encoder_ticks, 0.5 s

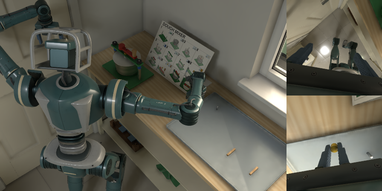R joints 86 99 -97 97 -91 79 -53, 315 -571 881, 1 -1 -100, 78 -62 1, 19. L joints 151 47 -119 108 132 -97 53, 357 218 1177, 0 0 -100, 0 -100 0, 110. Torso joints 368. Base. Camera -893 -510 2203, 68 13 -73, 18 -98 -1
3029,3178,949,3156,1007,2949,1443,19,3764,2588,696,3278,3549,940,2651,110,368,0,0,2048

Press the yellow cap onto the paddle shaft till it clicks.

3053,3055,1037,3231,1017,3064,1639,1,3764,2588,695,3278,3549,940,2650,110,368,0,0,2048
